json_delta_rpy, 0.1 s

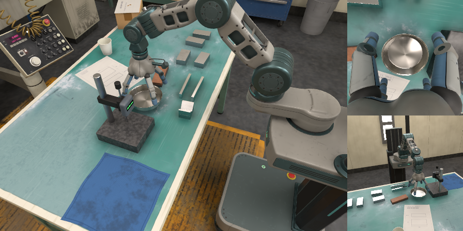R 666 29 836, 0 0 -100, 63 78 0, 160, tips 0 -93 158, 93 0 158, 0 93 158, -93 0 158. Camera 245 686 1511, 27 -61 -74, -92 -38 -3

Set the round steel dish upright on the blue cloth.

{"arm": {"position": {"x": 2.0, "y": 0.8, "z": -7.8}}}
